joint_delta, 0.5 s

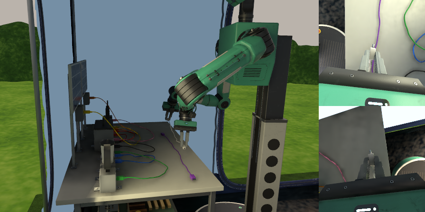R joints -7 22 -11 118 -2 -100 97, 425 -348 70, 18 -34 -92, -98 -17 -13, 13. L joints 61 29 -111 115 -131 95 12, 368 156 61, 7 37 -93, 99 5 10, 13. Torso joints 801. Base. Camera 519 1385 509, -2 -98 -20, -100 2 2

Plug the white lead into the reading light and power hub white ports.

R575474391503519524416487 L582567456529475442293487 B500500500
